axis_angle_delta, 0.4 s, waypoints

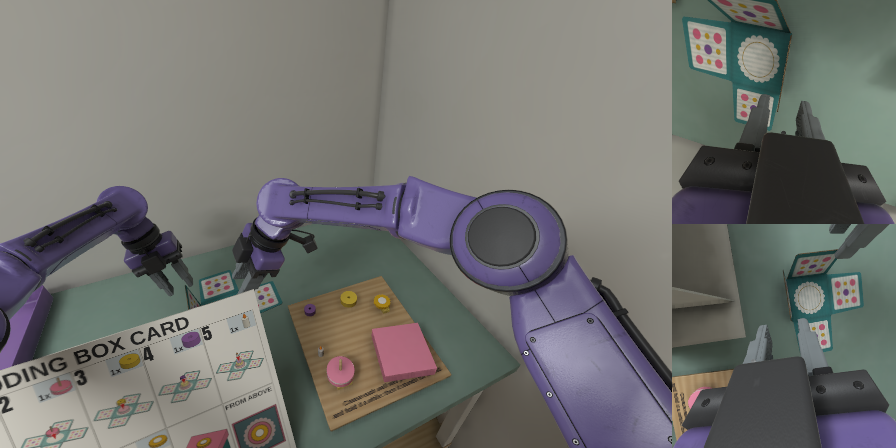R 579 109 173, 3 48 -87, 93 31 21, 34. L 660 273 106, -5 -23 -97, -30 93 -20, 34. Base. Camera 136 -13 640, 79 -12 -60, -15 -99 0

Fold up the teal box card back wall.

right position: 0.0 0.0 0.0
left position: 0.0 -0.6 -2.4; rotation: -0.03 -0.07 -1.00 0.5
base: 0.0 0.0 0.0
